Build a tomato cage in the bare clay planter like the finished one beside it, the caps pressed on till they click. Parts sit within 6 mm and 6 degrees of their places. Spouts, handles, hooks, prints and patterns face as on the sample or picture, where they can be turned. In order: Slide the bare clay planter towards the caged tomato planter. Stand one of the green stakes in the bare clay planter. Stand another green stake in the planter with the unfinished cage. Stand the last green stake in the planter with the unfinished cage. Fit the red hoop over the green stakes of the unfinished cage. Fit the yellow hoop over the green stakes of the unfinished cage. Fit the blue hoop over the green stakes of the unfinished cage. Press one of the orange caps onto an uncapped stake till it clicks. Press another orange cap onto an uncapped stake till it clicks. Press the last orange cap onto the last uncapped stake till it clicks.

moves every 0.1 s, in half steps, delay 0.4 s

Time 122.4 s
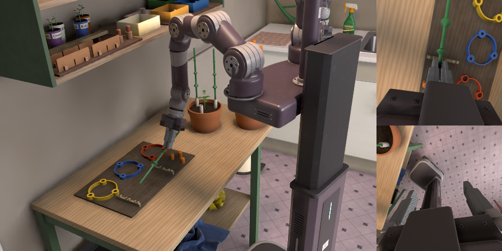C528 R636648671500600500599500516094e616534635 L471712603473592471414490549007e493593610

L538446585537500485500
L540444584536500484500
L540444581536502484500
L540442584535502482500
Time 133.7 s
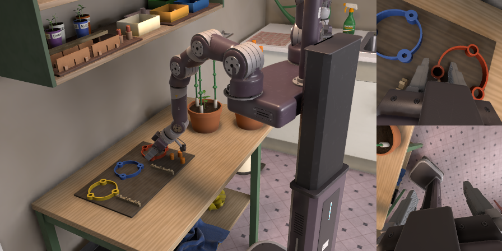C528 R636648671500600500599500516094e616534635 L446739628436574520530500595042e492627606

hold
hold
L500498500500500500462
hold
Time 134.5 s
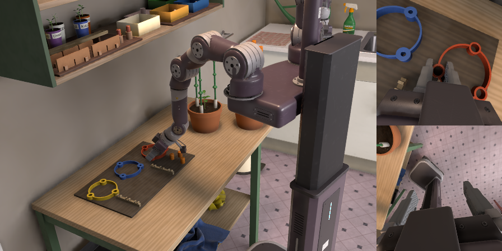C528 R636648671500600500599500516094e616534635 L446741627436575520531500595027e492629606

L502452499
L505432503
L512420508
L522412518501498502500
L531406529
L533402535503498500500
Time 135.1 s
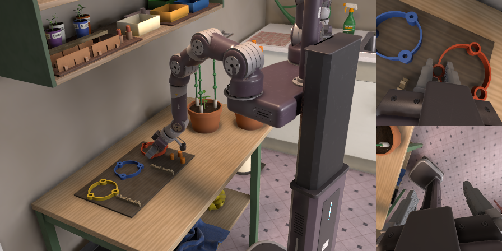C528 R636648671500600500599500516094e616534635 L446736628437575520531500595027e492624606

L535400536504496502500
L532402536505494503500
L532402536508494504500
L531400534508494504500
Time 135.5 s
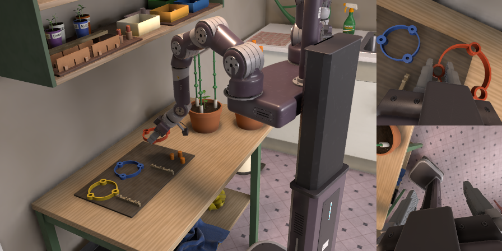C528 R636648671500600500599500516094e616534635 L450718632436574521530500595027e495607610

L531400534508494504500
L531400534510494502500
L531400534511494504500
L531398534511492504500
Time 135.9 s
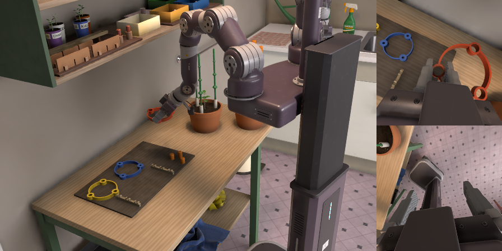C528 R636648671500600500599500516094e616534635 L457697640434572522527496596027e504588613

L531400534511494504500
L533402535511496504500
L536400535510496502500
L539402535508498501500
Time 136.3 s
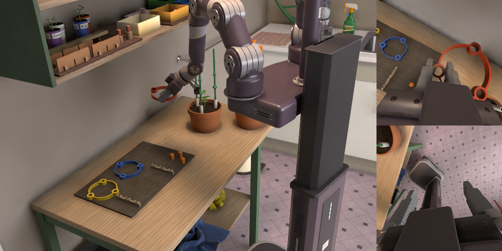C528 R636648671500600500599500516094e616534635 L463678646432569523524491597027e514571612

L542404538508502501500
L546410540506506501500
L554416544503508497500
L564430551496514495500
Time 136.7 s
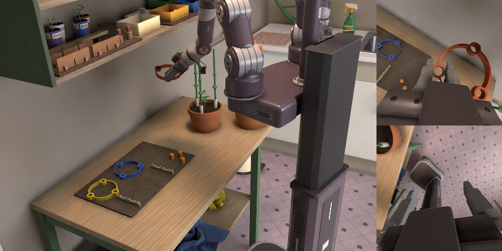C528 R636648671500600500599500516094e616534635 L471655655429565526520483596027e523557607

L572446560489520493500
L575470568482524494500
L576494575479524496500
L571514571477524498500
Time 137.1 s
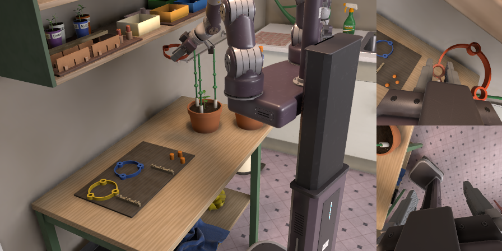C528 R636648671500600500599500516094e616534635 L480638663429564531523480595027e531547601

L559526563479522499500
L537534539487514500500
L515536516494506499500
L503522500
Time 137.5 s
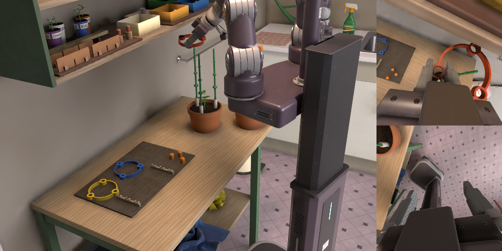C528 R636648671500600500599500516094e616534635 L497629678437570533538490592027e537546604

L499506496
hold
hold
L500510500500502500500
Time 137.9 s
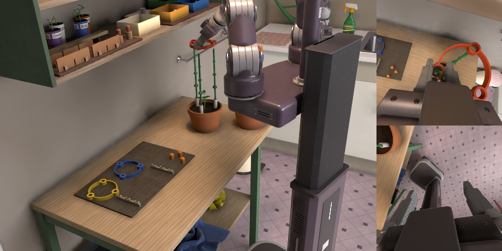C528 R636648672500600500599500516094e616534635 L506635687440574531547500589027e540553612

L498522501
L497524500500502500500
L497522497
L499526496
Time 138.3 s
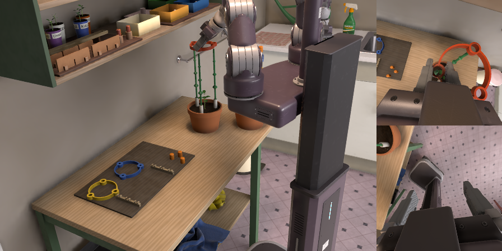C528 R636648671500600500599500516094e616534635 L506637687441574532547500588027e540554612

L500532497
L502542499
L502550499
L500554497
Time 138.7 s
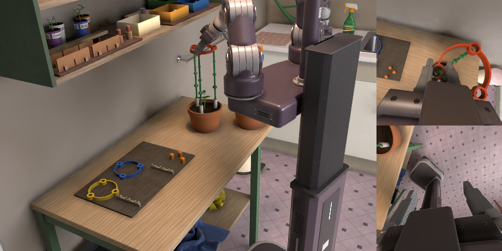C528 R636648671500600500599500516094e616534635 L505642688441574532548500588027e540556614

L500554497
L500554497
L500556497
L500554497
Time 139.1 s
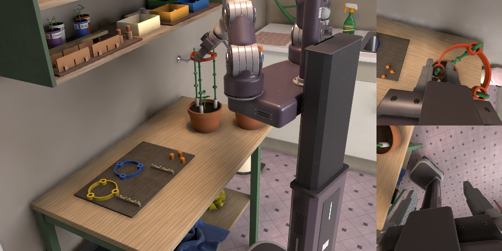C528 R636648671500600500599500516094e616534635 L505651688441574532548501588027e540561618

L500554497
L500552500
L500554497
L500556497
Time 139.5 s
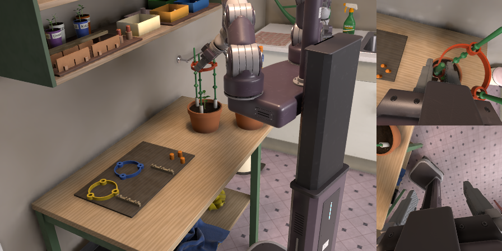C528 R636648671500600500599500516094e616534635 L506662688441574532548501588027e540569622

L500554500
L500544497
L500532497
L500520497
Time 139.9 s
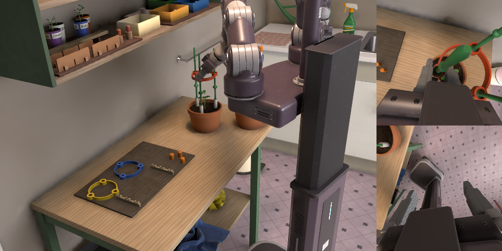C528 R636648671500600500599500516094e616534635 L506675688441574532548501588027e540578626

L500514497
L500506497
hold
hold
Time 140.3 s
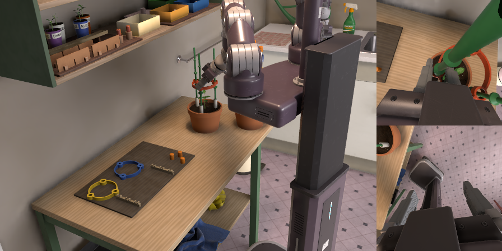C528 R636648671500600500599500516094e616534635 L506685688441574532548501588027e540586629

L500500500500500500516
hold
hold
hold
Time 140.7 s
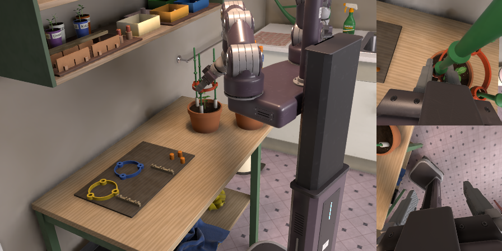C528 R636648671500600500599500516094e616534635 L506687688441574532548501588027e540588629

hold
hold
L503496495
L516484487
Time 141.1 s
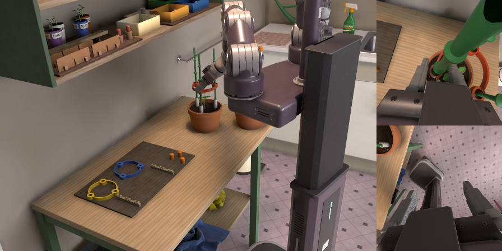C528 R636648671500600500599500516094e616534635 L506688688441574532548501588043e540588630

L529470482
L541460474
L544458462497498500500
L525478439493492501500
